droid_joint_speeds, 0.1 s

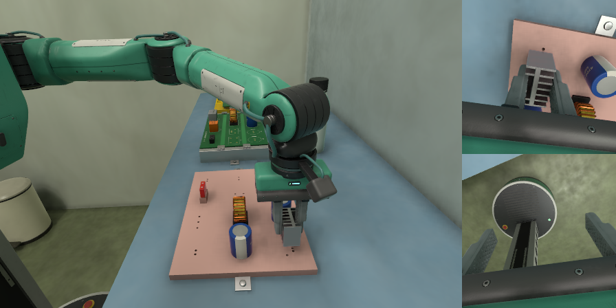R joints 111 53 -81 132 -63 100 -97, 381 -199 283, 0 0 -100, 0 -100 0, 110. L joints 89 6 -99 51 -86 83 -35, 748 24 56, 0 0 -100, -99 -17 0, 25. Torso joints 721. Base. Camera 730 -316 380, -19 86 -47, 98 18 -7

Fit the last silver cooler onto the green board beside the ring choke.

[0.00, -0.01, 0.00, 0.00, 0.00, 0.00, 0.01, 0.00, 0.24, 0.49, 0.05, 0.66, 0.07, 0.14, 1.12, 1.00, 0.000, 0.000, 0.000, 0.00]
